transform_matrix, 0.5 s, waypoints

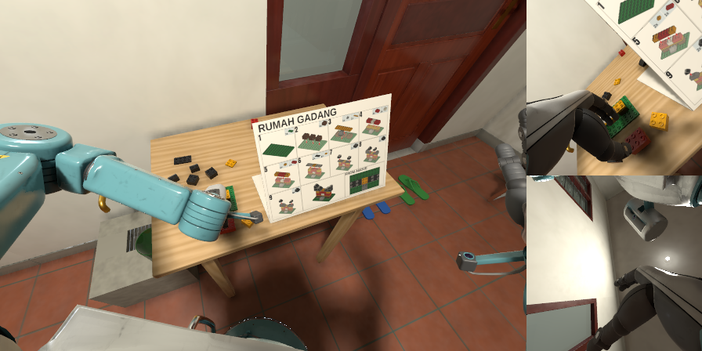R 377 -242 430, 90 21 38, -43 54 72, 96, tips 15 -12 123, 21 106 124, 4 106 125. L 397 162 88, 0 0 -100, -91 -42 0, 46, tips 15 -16 124, 21 -77 125, 4 -77 125. Base. Head 10 52. Camera 153 13 586, 61 10 -78, 17 -99 0
right matrix: 0.051 -0.434 0.900 0.377 0.813 0.541 0.215 -0.242 -0.580 0.720 0.380 0.430; gripper: 0.096; thumb: 0.015 -0.012 0.123; index: 0.021 0.106 0.124; middle: 0.004 0.106 0.125
left matrix: 0.421 -0.907 0.002 0.397 -0.907 -0.421 0.002 0.162 -0.001 -0.003 -1.000 0.088; gripper: 0.046; thumb: 0.015 -0.016 0.124; index: 0.021 -0.077 0.125; middle: 0.004 -0.077 0.125
base: 0.000 0.000 0.000
head: 0.166 0.899

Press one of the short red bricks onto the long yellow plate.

left matrix: 0.413 -0.911 0.001 0.397 -0.911 -0.413 0.002 0.162 -0.001 -0.002 -1.000 0.034; gripper: 0.042; thumb: 0.015 -0.019 0.124; index: 0.021 -0.074 0.125; middle: 0.004 -0.075 0.125
